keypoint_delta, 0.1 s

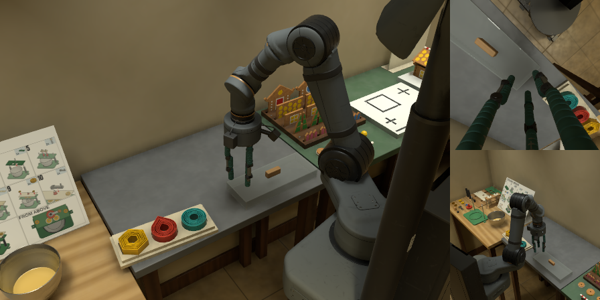R 32 852 994, 0 100 0, 45 0 -89, 48. Base. Camera 944, -1 61 80, 100 2 0

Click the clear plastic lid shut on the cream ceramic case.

R545500532502500496502500506 B500500500
